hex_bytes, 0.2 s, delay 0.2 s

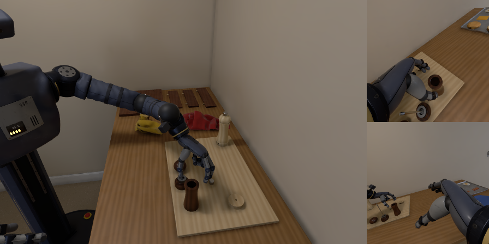R -280 366 228, 58 56 60, 81 -36 -46, 96, tips 15 -12 123, 21 106 124, 4 106 125, -13 107 122, -28 104 102. L 30 537 537, -9 93 -36, -97 0 24, 68, tips 15 -5 125, 24 -88 126, 6 -88 125, -10 -40 66, -21 -39 60. Base. Camera 1537, 0 52 85, 100 1 0

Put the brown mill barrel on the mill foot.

8008008008008008000008008008008008008008008008008008008008008008008017FF8F580080080049B800800800800800800800800800800800800800800800800800800
